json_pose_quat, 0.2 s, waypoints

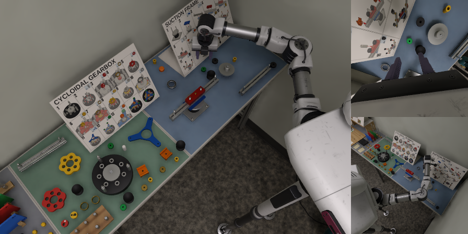R 820 100 150, 6 -9 -99, -46 -89 6, 46. Base. Camera 79 569 1227, 41 -19 -89, -39 -92 1
{"arm": {"position": [0.820, 0.100, 0.150], "rotation": [0.038, 0.970, -0.236, 0.039], "gripper": 0.046}, "base": [0.000, 0.000, 0.000]}

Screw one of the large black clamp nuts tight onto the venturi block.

{"arm": {"position": [0.845, 0.057, 0.130], "rotation": [0.020, 0.987, -0.160, 0.023]}}
